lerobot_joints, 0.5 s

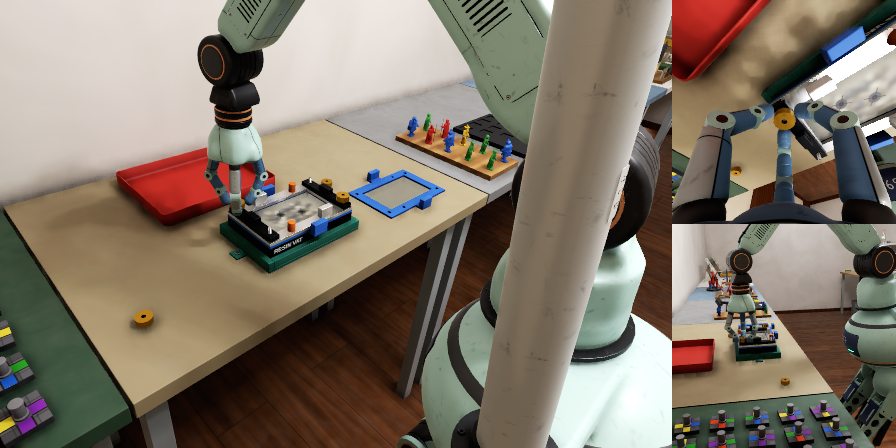R joints -10 32 102 -2 38 167, 477 92 77, 0 1 -100, -91 -41 0, 28, tips 0 -22 146, 19 11 146, -19 12 146. Torso joints 268. Base. Camera -133 478 509, 57 -61 -55, -69 -72 8
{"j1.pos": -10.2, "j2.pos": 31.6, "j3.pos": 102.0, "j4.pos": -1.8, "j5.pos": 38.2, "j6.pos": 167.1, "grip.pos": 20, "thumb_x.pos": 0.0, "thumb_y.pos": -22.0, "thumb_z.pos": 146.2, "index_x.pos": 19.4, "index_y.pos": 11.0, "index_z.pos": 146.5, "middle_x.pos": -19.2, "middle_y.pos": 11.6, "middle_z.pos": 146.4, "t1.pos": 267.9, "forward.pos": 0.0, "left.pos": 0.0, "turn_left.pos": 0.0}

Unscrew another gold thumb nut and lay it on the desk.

{"j1.pos": -10.5, "j2.pos": 31.7, "j3.pos": 102.0, "j4.pos": -2.6, "j5.pos": 38.2, "j6.pos": 166.2, "grip.pos": 5, "thumb_x.pos": 0.0, "thumb_y.pos": -14.8, "thumb_z.pos": 144.5, "index_x.pos": 10.7, "index_y.pos": 5.6, "index_z.pos": 143.9, "middle_x.pos": -10.3, "middle_y.pos": 5.9, "middle_z.pos": 143.7, "t1.pos": 267.9, "forward.pos": 0.0, "left.pos": 0.0, "turn_left.pos": 0.0}
